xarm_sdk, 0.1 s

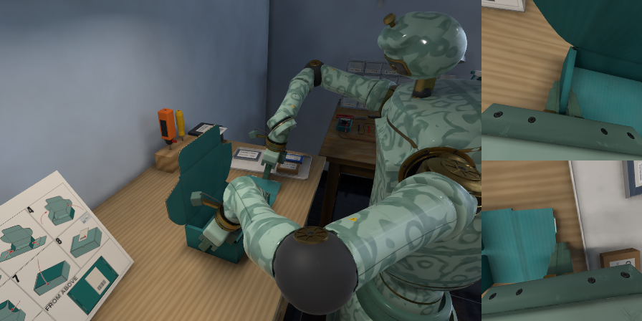R 490 -124 20, 22 -1 -98, 0 -100 1, 0. L 561 242 29, 53 -6 -85, -13 -99 -1, 9. Base. Camera 310 728 576, 26 -83 -49, -95 -30 -1
right.set_servo_cartesian([490.0, -124.3, 19.7, 179.5, -12.5, 0.2])
right.set_gripper_position(0)
left.set_servo_cartesian([561.1, 241.7, 28.7, -179.5, -32.0, -8.0])
left.set_gripper_position(68)
base.move(0.0, 0.0, 0.0)

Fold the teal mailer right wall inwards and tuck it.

right.set_servo_cartesian([490.0, -117.0, 26.5, 184.8, -20.9, -3.4])
left.set_servo_cartesian([561.8, 240.0, 24.2, -179.4, -32.8, -7.6])
left.set_gripper_position(34)
base.move(-0.1, 0.0, 0.0)
